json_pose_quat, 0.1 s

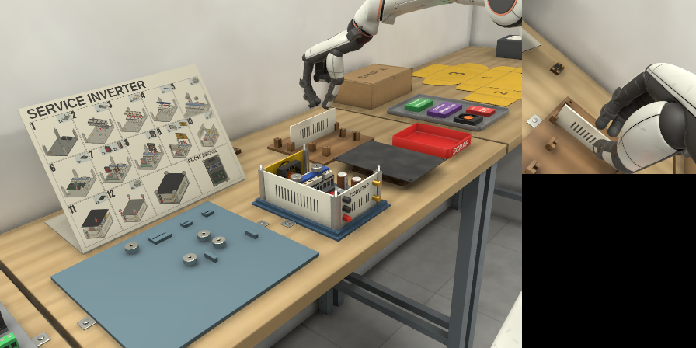R 773 -311 122, 10 2 -99, 99 4 10, 14, tips 22 49 177, 34 84 178, 9 84 178, -14 57 94, -30 55 85. Base. Camera 58 753 512, 60 -68 -42, -77 -64 -7
{"arm": {"position": [0.773, -0.311, 0.122], "rotation": [0.031, 0.690, 0.722, 0.043], "gripper": 0.014, "thumb": [0.022, 0.049, 0.177], "index": [0.034, 0.084, 0.178], "middle": [0.009, 0.084, 0.178], "ring": [-0.014, 0.057, 0.094], "little": [-0.030, 0.055, 0.085]}, "base": [0.000, 0.000, 0.000]}

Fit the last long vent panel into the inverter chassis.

{"arm": {"position": [0.786, -0.338, 0.118], "rotation": [0.044, 0.730, 0.681, 0.041], "ring": [-0.014, 0.057, 0.093], "little": [-0.030, 0.055, 0.084]}}
